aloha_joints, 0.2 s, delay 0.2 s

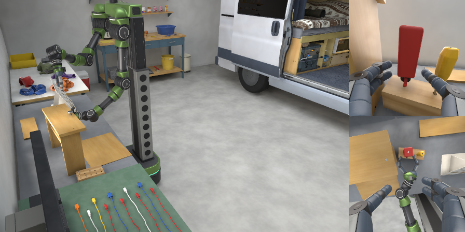R joints -43 48 71 24 -92 140, 544 259 413, 2 -8 -100, -1 -100 8, 63, tips 0 -41 145, 12 39 147, -12 39 147. L joints 13 -4 66 106 -54 -29, 597 229 141, 100 4 -9, 4 -100 -1, 61, tips 0 39 145, 12 -39 146, -12 -39 147. Torso joints 750. Base. Camera 749 2214 1045, -44 -79 -43, -87 49 -1
[0.230, -0.068, 1.155, 1.857, -0.939, -0.510, 0.48, 0.000, 0.039, 0.145, 0.012, -0.039, 0.146, -0.012, -0.039, 0.147, -0.750, 0.838, 1.241, 0.423, -1.602, 2.438, 0.50, 0.000, -0.041, 0.145, 0.012, 0.039, 0.147, -0.012, 0.039, 0.147, 0.750, 0.000, 0.000, 0.000]

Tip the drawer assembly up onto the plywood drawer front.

[0.402, -0.228, 1.502, 1.334, -1.105, -0.279, 0.49, 0.000, 0.039, 0.145, 0.012, -0.039, 0.146, -0.012, -0.039, 0.147, -0.750, 0.840, 1.237, 0.424, -1.600, 2.436, 0.50, 0.000, -0.040, 0.146, 0.012, 0.039, 0.147, -0.012, 0.039, 0.147, 0.750, 0.000, 0.000, 0.000]
